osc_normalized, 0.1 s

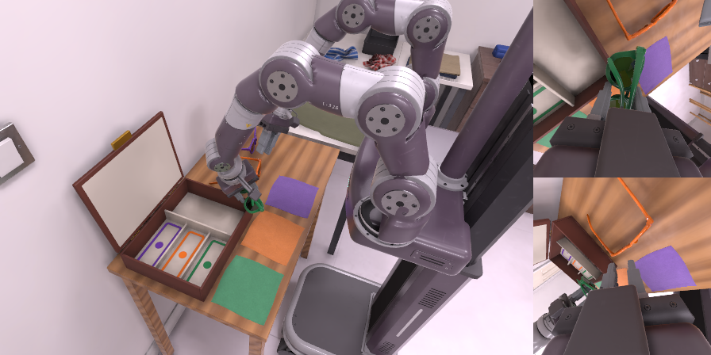R 437 -98 136, 17 46 -87, -50 -72 -48, 21. L 409 90 126, -14 -40 -91, -61 -69 39, 37. Base. Camera 160 667 813, 23 -67 -70, -93 -37 5

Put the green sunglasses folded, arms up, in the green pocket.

[0.009, -0.001, -0.007, -0.040, 0.034, -0.081, 0.54, 0.012, 0.073, 0.000, 0.031, -0.031, -0.086, 0.25, 0.000, 0.000, 0.000]
